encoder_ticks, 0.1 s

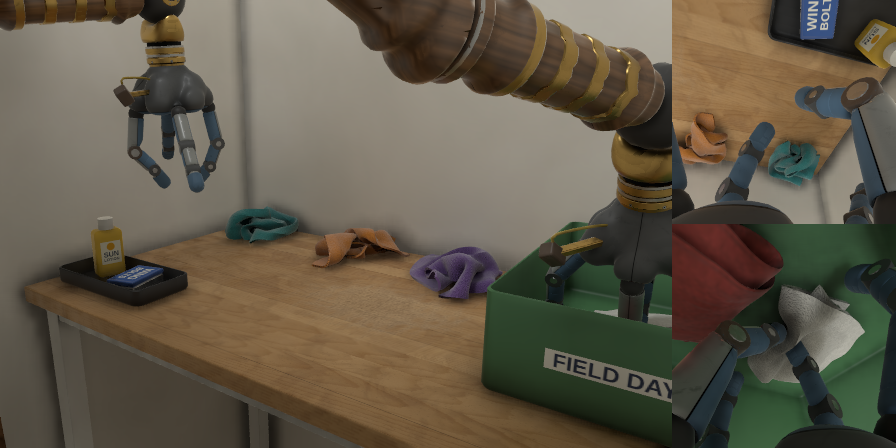R joints 27 0 3 77 9 -60 -30, 544 -463 48, 31 -2 -95, 95 -6 31, 5, tips 0 -10 179, 85 0 180, -1 14 181, -84 0 180. L joints -56 -14 44 107 9 -92 -21, 488 229 185, 8 0 -100, -82 57 -7, 37, tips 0 28 179, 144 0 160, 0 -28 179, -144 0 159. Torso joints 722. Base. Camera -181 -481 339, 83 50 -25, 52 -86 0
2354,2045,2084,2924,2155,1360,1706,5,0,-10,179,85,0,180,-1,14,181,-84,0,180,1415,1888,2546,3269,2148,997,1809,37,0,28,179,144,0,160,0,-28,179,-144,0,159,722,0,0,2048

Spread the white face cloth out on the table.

2356,2044,2085,2928,2161,1359,1702,0,0,-8,178,85,0,180,0,10,179,-84,0,180,1415,1887,2547,3269,2148,997,1809,37,0,29,179,146,0,157,0,-28,179,-146,0,157,722,0,0,2048
